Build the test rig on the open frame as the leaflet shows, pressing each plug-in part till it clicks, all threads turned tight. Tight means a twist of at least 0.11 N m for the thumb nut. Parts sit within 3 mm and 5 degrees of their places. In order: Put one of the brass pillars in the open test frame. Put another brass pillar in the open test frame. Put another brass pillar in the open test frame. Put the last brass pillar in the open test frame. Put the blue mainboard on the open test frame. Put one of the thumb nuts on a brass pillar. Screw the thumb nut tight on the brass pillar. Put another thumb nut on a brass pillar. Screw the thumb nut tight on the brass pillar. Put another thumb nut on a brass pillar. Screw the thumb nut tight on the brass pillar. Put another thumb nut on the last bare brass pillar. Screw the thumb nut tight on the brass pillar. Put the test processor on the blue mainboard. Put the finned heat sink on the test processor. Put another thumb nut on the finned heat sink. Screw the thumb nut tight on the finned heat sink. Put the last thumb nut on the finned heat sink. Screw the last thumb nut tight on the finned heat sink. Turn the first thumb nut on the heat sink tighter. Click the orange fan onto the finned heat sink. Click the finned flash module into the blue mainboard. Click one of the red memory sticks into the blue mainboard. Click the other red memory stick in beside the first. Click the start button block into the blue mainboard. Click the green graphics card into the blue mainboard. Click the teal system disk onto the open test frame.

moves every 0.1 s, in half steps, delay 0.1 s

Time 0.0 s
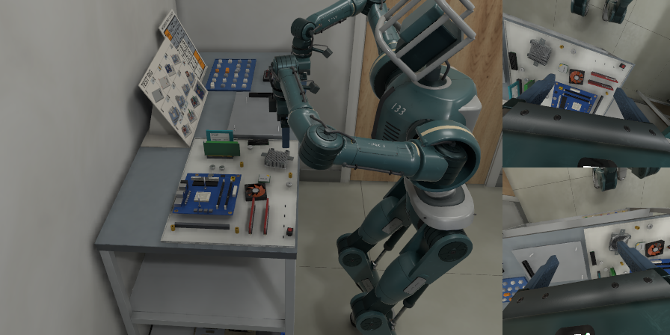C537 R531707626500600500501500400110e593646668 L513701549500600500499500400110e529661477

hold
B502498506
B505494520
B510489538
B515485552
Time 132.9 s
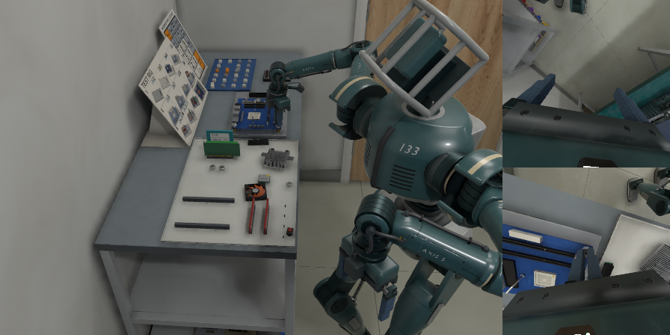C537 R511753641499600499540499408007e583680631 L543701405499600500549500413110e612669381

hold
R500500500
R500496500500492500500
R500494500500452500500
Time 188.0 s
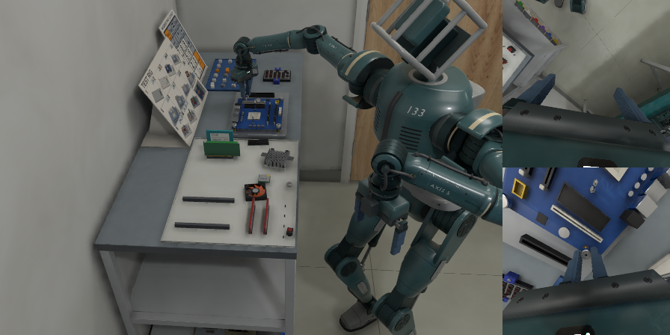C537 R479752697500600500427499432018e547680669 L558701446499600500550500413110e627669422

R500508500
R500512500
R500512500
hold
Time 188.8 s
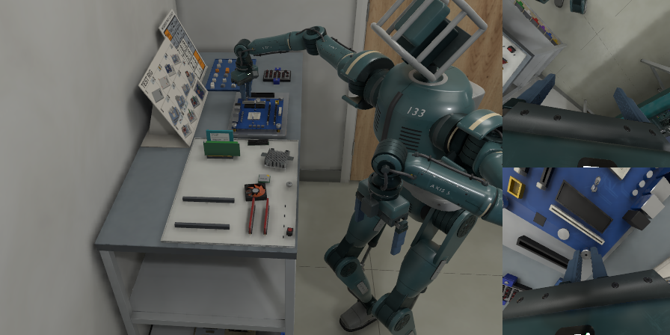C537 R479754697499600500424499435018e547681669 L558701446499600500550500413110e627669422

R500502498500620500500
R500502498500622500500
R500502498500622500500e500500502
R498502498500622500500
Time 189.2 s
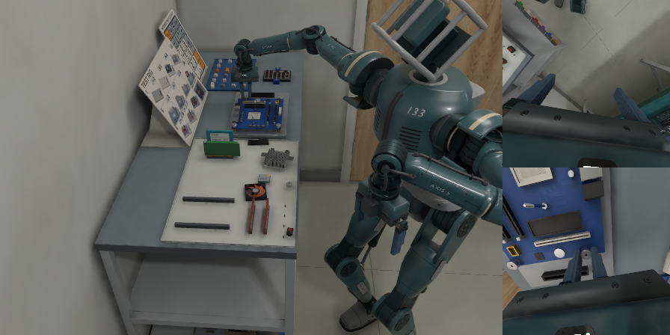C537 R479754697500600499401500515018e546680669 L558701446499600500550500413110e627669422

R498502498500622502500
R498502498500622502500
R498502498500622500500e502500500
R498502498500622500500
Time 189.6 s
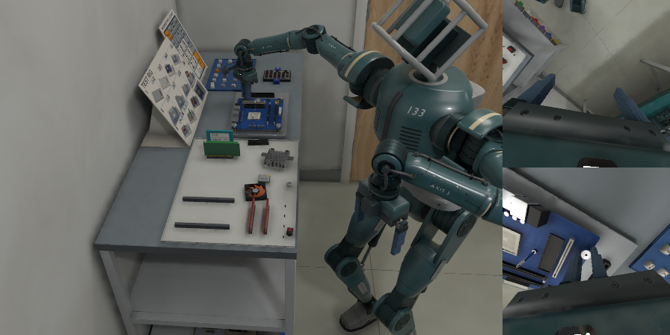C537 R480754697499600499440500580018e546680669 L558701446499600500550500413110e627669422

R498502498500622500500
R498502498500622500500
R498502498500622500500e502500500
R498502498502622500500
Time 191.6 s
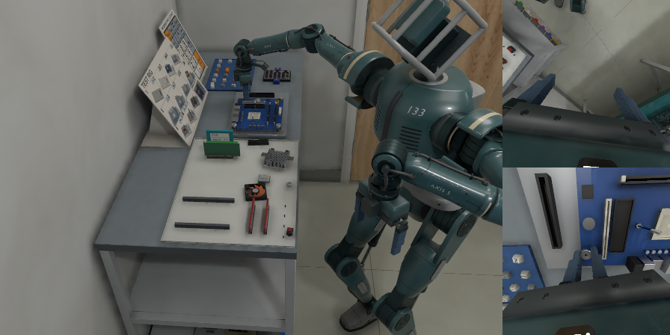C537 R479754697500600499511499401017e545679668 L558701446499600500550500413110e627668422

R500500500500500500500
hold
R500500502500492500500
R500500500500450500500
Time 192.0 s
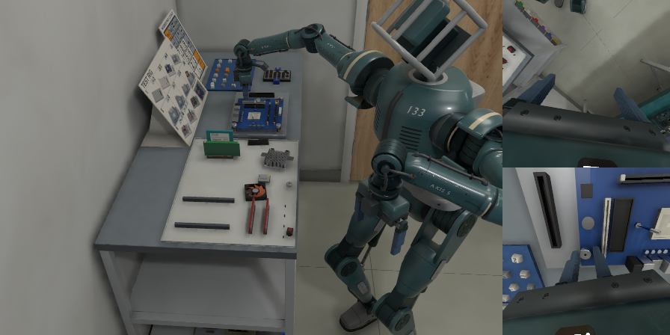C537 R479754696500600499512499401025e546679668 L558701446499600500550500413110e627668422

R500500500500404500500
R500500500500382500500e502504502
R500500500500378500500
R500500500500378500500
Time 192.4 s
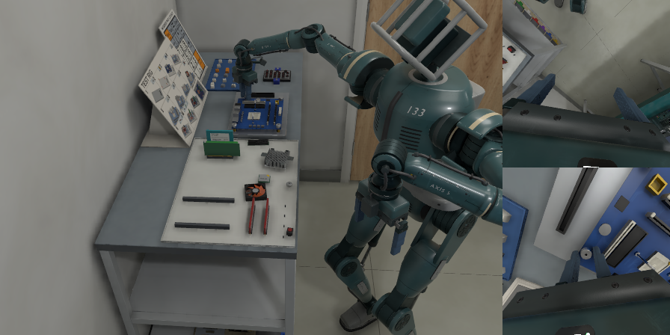C537 R479754696499600499564500423025e546679668 L558701446499600500550500413110e627669422

R502500502500378498500
R500500502500378500500e502506502
R500500500500376500500
R500500500500378500500
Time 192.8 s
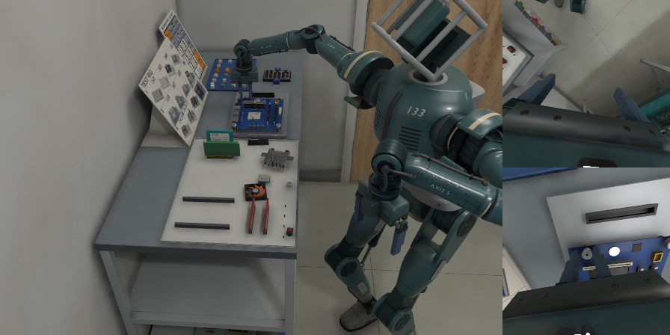C537 R479754697499600499599501512025e546680668 L558701446499600500550500413110e627669422

R500500500500378500500
R500500500500378500500
R500500500500376500500
R500500500500376500500e504506502
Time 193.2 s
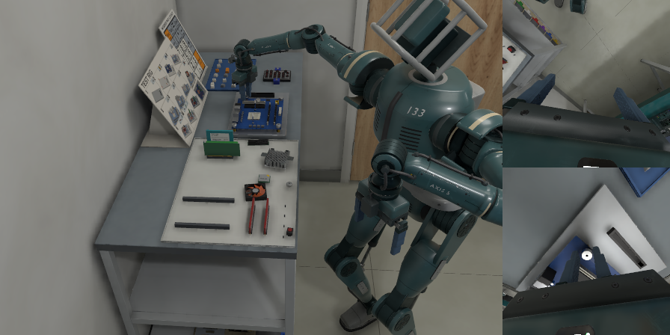C537 R479754697500600499552501585025e546680669 L558701446499600500550500413110e627669422

R500500500500378500500
R500500500500378500500
R500498500500378500500
R500500500500378500500
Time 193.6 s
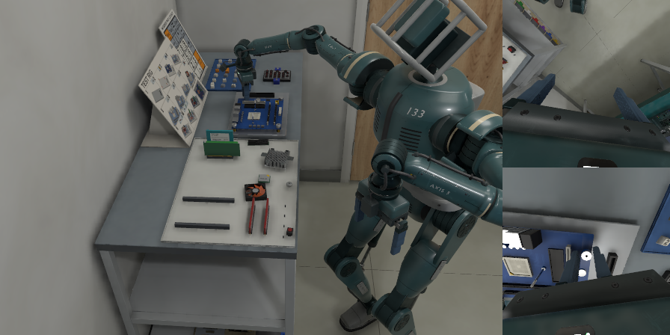C537 R479754697499600499466501594025e546680669 L558701446499600500550500413110e626669422

R500500500500378498500
R500500500500378498500e502506502
R500500500500376500500
R500500500498378500500
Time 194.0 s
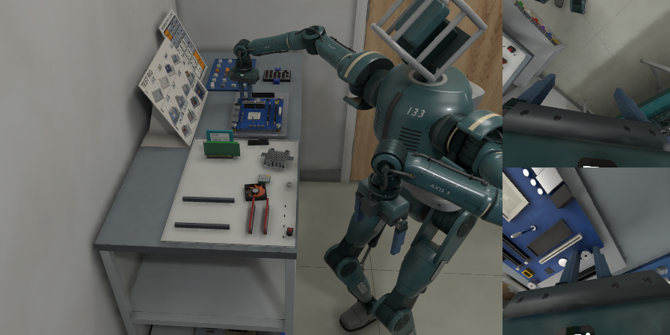C537 R479754696500600499405500532025e546681669 L558701446499600500550500413110e627669422

R502500500500378498500
R500500500500378500500
R500500500500386500487e502506502 Le500498500
R500500500500428500500
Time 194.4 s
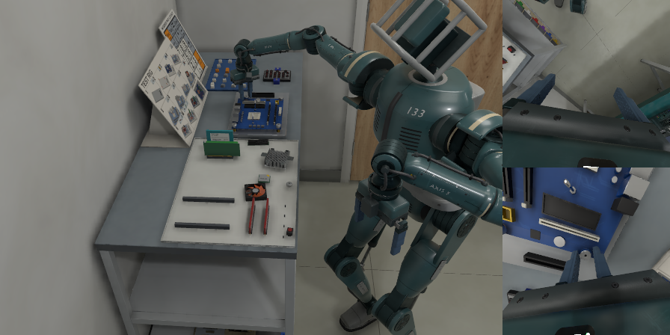C537 R479754697500600499415499447025e546681669 L558701446499600500550500413110e627669422

R500500500500472500500
hold
R498500500500508500500
R498500500500550500500
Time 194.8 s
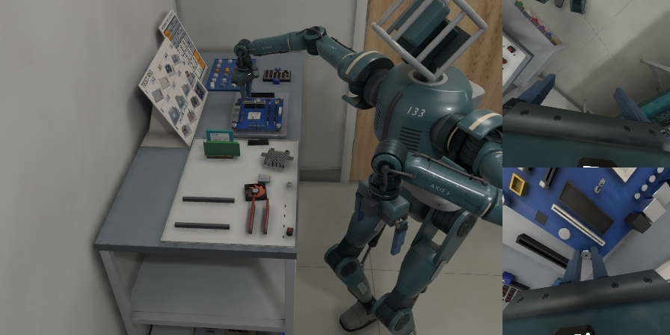C537 R479754697500600499429499430019e547681669 L558701446499600500550500413110e627669422

R498500500500596500490
R498500500500620502500
R498500500500622502500
R498500500500622500500e500502502
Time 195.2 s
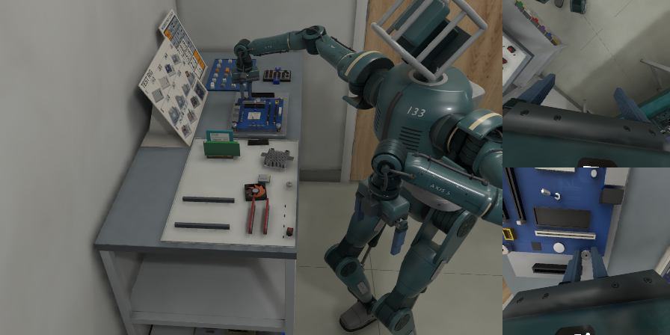C537 R479754697500600499400500490018e547681669 L558701446499600500550500413110e627669422

R498500500500624500500
R498500500500624502500
R498500500502622502500
R498500500502622500500
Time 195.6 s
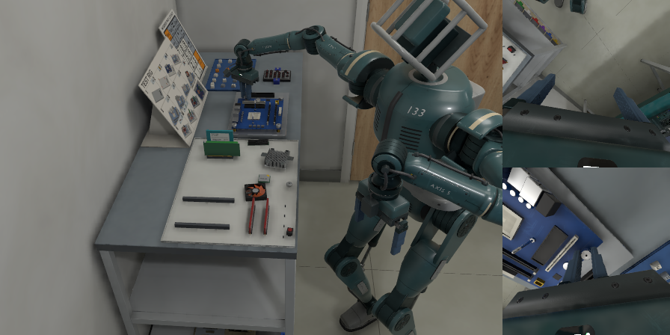C537 R479754697500600499430501572018e546681669 L558701446499600500550500413110e627669422

R498500500502622500500e502500500
R498500500502624502500
R498500500502624502500
R498500498500622500500
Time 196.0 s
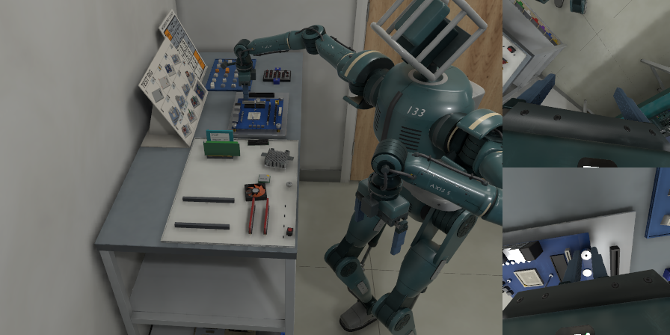C537 R479754697500600499513501599018e546680669 L558701446499600500550500413110e627669422

R498500498500622500500
R498500498502622500500e502502502
R498500498502622500500
R498500498500624500500
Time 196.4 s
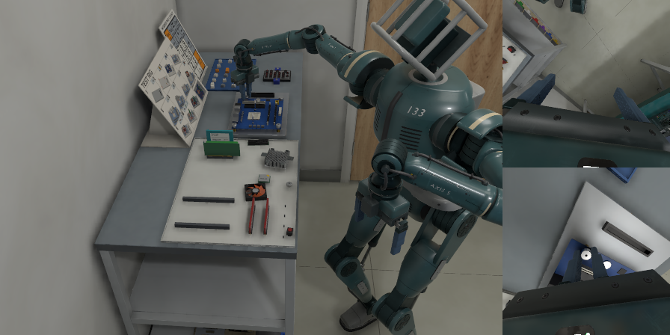C537 R479754697500600499585501552018e546680669 L558701446499600500550500413110e627669422

R498500498500624500500
R498498498500622500500
R498498498500622500500e502500500
R498498498500622500500
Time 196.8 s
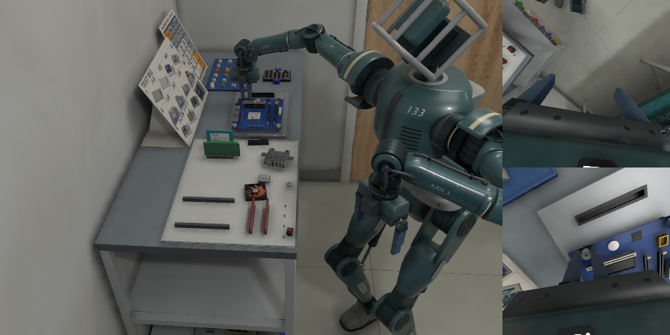C537 R479754697500600499594500466018e546679668 L558701446499600500550500413110e627669422

R498498498500624500500
R498498498500624500500
R498498498500616500500
R498498498500574500500
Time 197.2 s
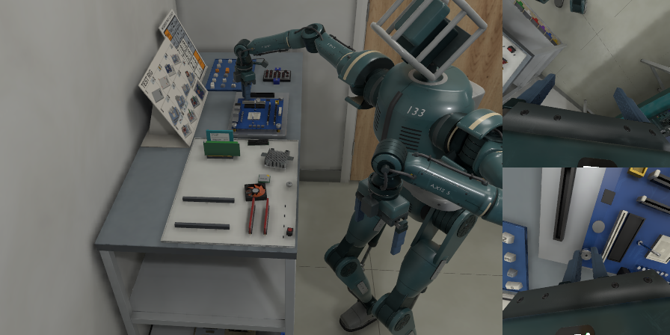C537 R480754697500600499532499405018e546679668 L558701446499600500550500413110e627669422

hold
hold
hold
R498498498500500500510
R498498498500500500507
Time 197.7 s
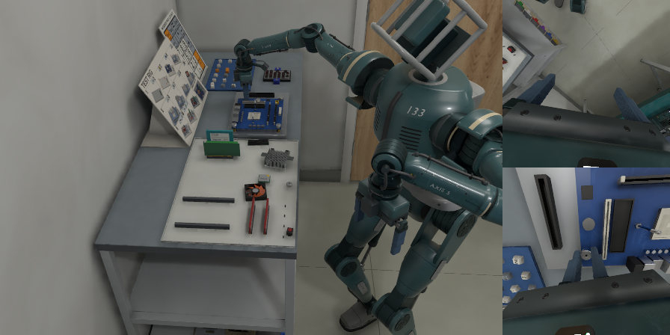C537 R480754697500600499510499401018e545678668 L558701446499600500550500413110e627669422

hold
hold
R500502502500472500500e504506502
R500500502500424500500
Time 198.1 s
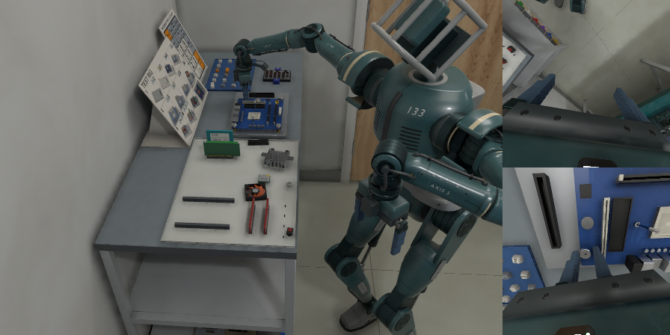C537 R479754696500600499510499401025e545678668 L558701446499600500550500413110e627669422

R500500500500390500500
R502500500500380500500
R500500500500378500500
R500500500500378500500e504504502
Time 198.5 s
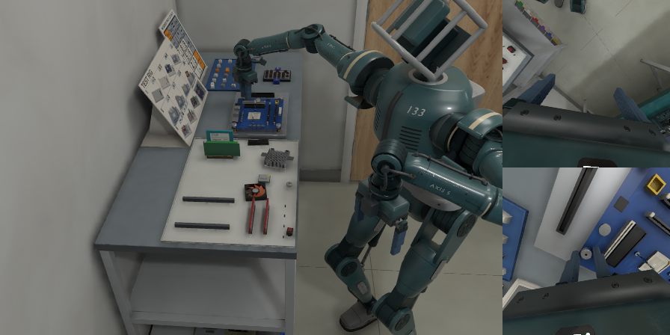C537 R479754697500600499563499422025e546679668 L558701446499600500550500413110e627668422

R500500500500376500500
R500500500500378500500
R500500500500378500500
R500500500500378500500
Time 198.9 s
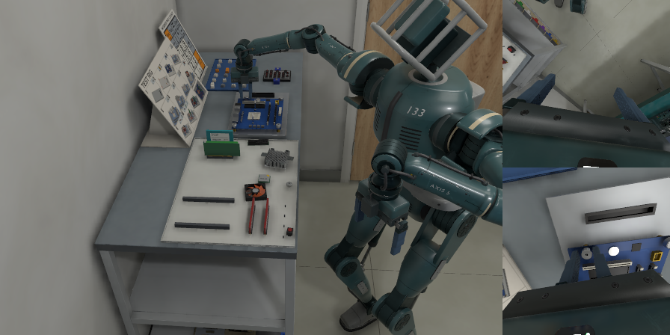C537 R479754697500600499599500512025e546679669 L558701446499600500550500413110e627669422

R500500500500378500500e502508504
R500500500500378500500
R500500500500376500500
R500500500500376500500
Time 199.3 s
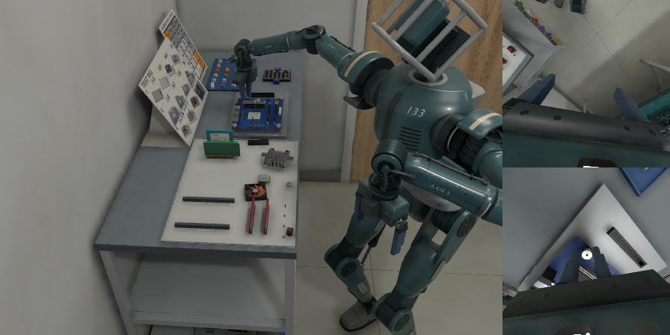C537 R479754696499600499553501585025e546680669 L558701446499600500550500413110e627669422

R500500500500378500500
R500500500500378500500
R500500500500378498500e500506502
R500500500500376498500
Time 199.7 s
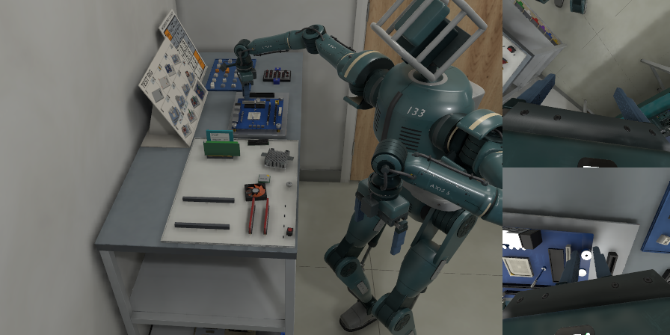C537 R479754697499600499467501594025e546680669 L558701446499600500550500413110e627669422

R500500500500376500500
R500500500500378500500
R500500500500378500500
R500500500498378500500e500504502
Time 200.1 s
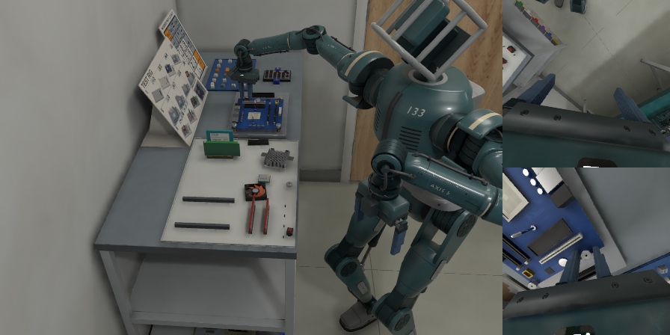C537 R479754697500600499406500533025e547680669 L558701446499600500550500413110e627669422

R500500500498376498500
R500500500500378500500
R500500500500404500487
R500500500500452500500
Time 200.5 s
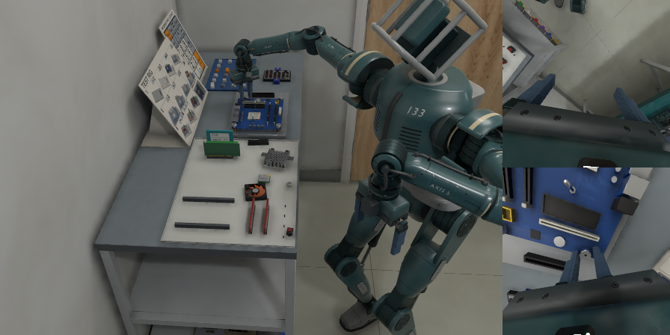C537 R479754696500600499415499447025e547681669 L558701446499600500550500413110e627669422

hold
hold
R498500498500528500500
R498500498500574500500e502504502
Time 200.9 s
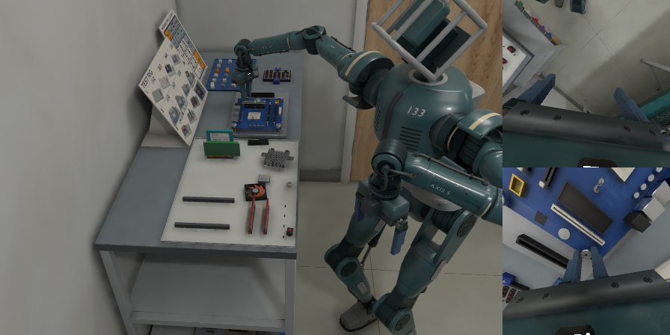C537 R479754697500600499429499430019e547681669 L558701446499600500550500413110e627669422

R498500498500608500490
R498500498500622500500
R498500498500624500500
R498500498500624500500
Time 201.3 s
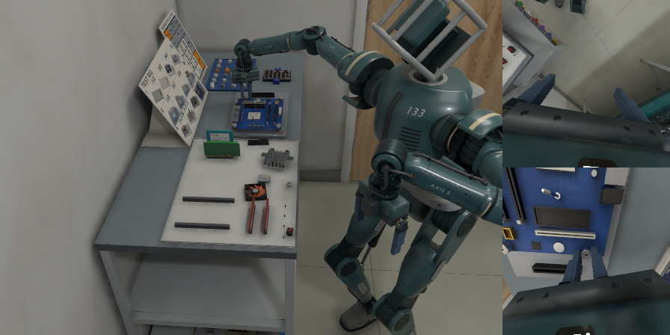C537 R479754697500600499401500490019e546681669 L558701446499600500550500413110e627669422

R498500498500624500500e500502502
R498500498502624500500
R498500498502624500500
R498500498500624500500
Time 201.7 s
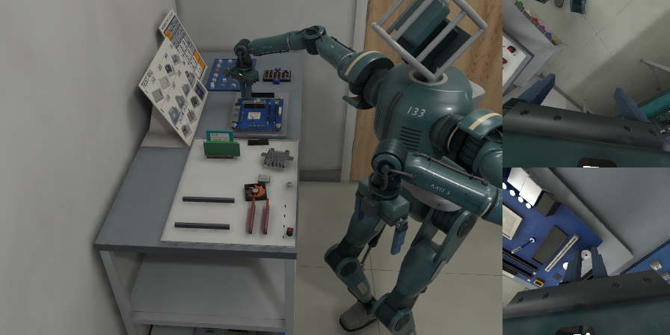C537 R479754697500600499430501572019e546681669 L558701446499600500550500413110e627669422

R498500498500624502500
R498500498500624502500e502502504
R498500498500624500500
R498500498502622500500
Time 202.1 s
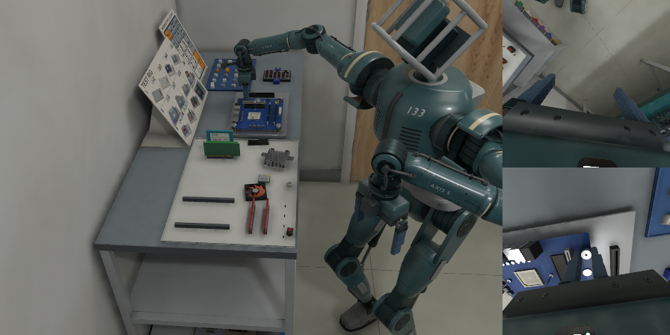C537 R479754697500600499513501599019e546680669 L558701446499600500550500413110e627669422

R498500498502622500500
R498500498500624500500
R498500498500624500500
R498500498502622500500e502504502
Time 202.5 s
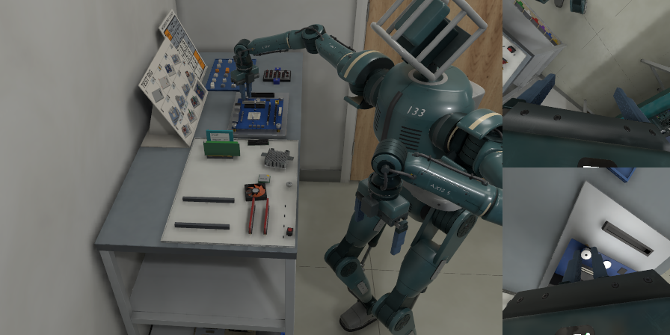C537 R479754697500600499586501551019e546679669 L558701446499600500550500413110e627669422

R498500498502622500500
R498500498500624500500
R498500498500624500500
R498500498500624500500
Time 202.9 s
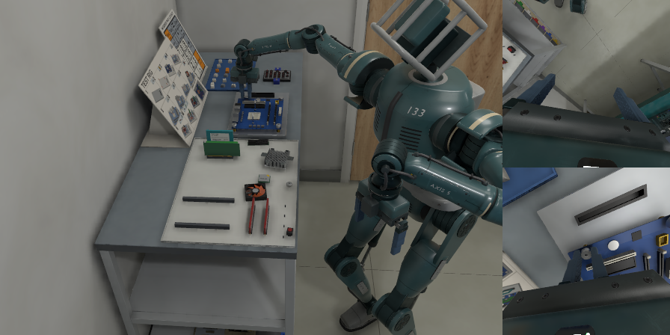C537 R479754697500600499594500465019e546680669 L558701446499600500550500413110e627669422

R498500498500622500500
R498500498500622500500
R498500498500596502500e502504504
R498500498500548500500
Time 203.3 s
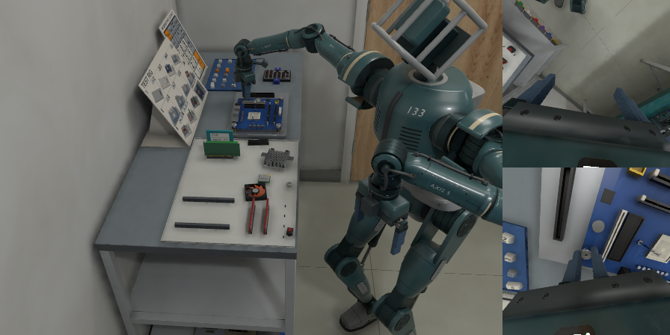C537 R479754697500600499531499405019e545679668 L558701446499600500550500413110e627669422

R498500498500514500500
hold
hold
R498500498500498500510
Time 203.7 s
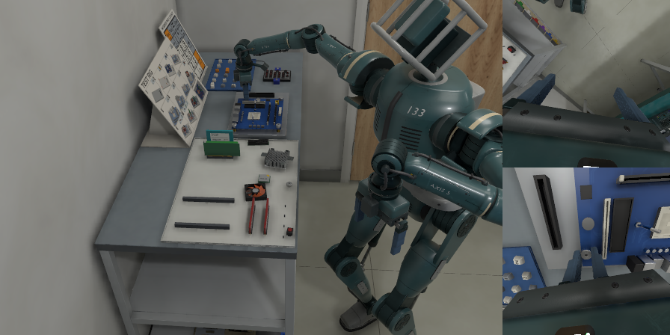C537 R479754697500600499509499400019e546679668 L558701446499600500550500413110e627669422

R498500498500498500507
hold
hold
R502500502500474500500
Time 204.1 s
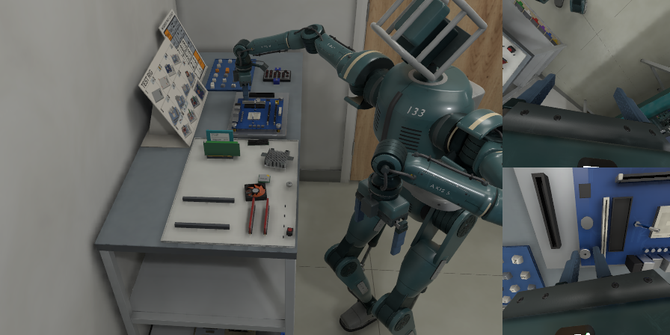C537 R479754696500600499510499400026e545679668 L558701446499600500550500413110e627669422

R502500502500430500500
R500500500500400500500
R500498500500388500500
R500500500500386500500
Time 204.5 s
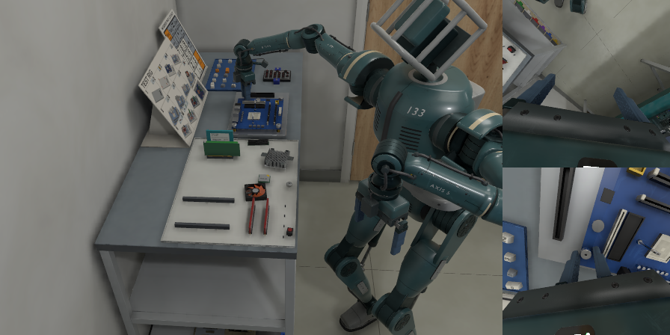C537 R479754696500600499550499414026e546679668 L558701446499600500550500413110e627669422

R500500500500388500500
R500500500500388500500e504506504
R500500500500386500500
R500500500500386500500
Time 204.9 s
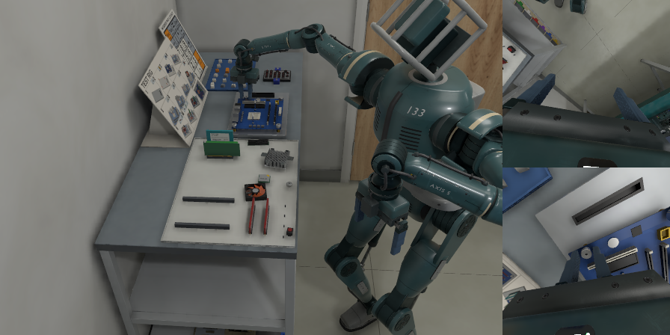C537 R479754696500600499598500479026e546679669 L558701446499600500550500413110e627668422

R500500500500388500500
R500500500500388500500
R500500500500386500500
R500500500500386500500e500506502
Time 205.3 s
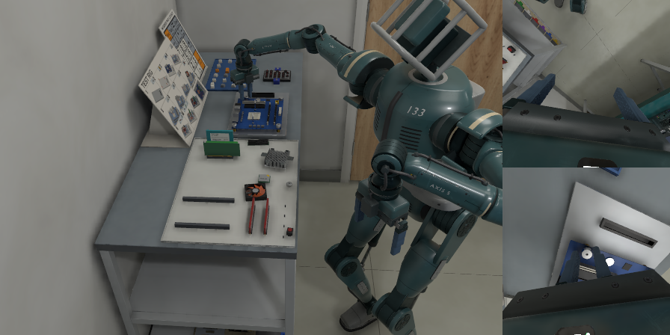C537 R479754696499600499587501549026e546679669 L558701446499600500550500413110e627668422

R500500500500386500500
R500500500500388498500
R500500502500386498500
R500500500500386500500
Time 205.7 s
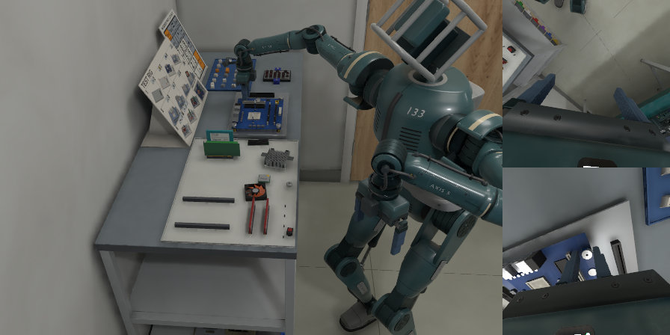C537 R479754696499600499523501597026e546680669 L558701446499600500550500413110e627669422

R500500500498386500500e504504502
R500500500500388500500
R498500500500386500500
R500500500500386500500
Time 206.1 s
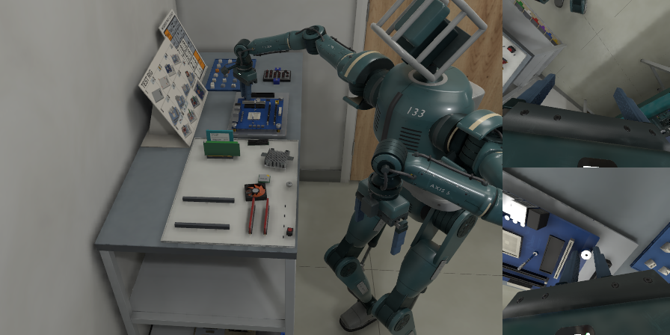C537 R479754697500600499443501582026e547681669 L558701446499600500550500413110e627669422

R500500500500388500500
R500500500500388500500e502506500 Le500498500
R500500500500386498500
R500500500500386498500
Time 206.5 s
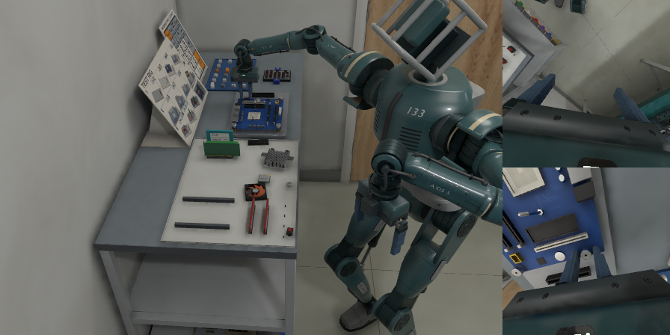C537 R479754696499600499400499504026e547681669 L558701446499600500550500413110e627669422

R502500500500386498500
R500500500500410500487
R500500500500454500500
hold
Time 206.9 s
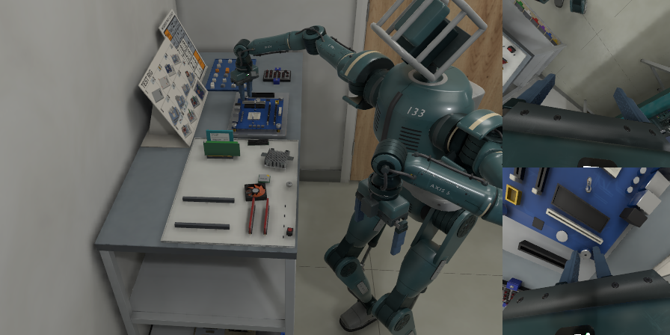C537 R479754696500600499426499433022e547681669 L558701446499600500550500413110e627669422

hold
R498500498498528500500
R498500498500576500500e500504502
R498500498500610502490
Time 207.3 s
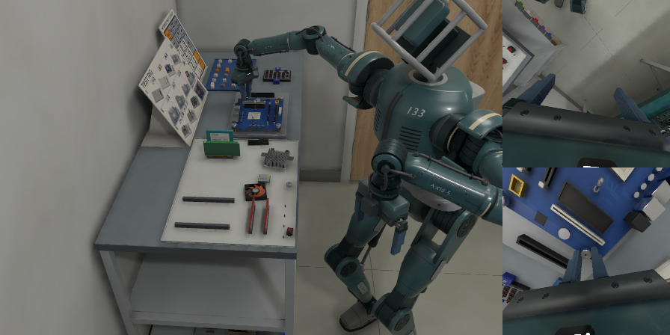C537 R479754697500600499425499434019e546681669 L558701446499600500550500413110e627669422

R498500498500620502500
R498500498500622502500
R498500498500622502500
R498500498500622502500e500500502
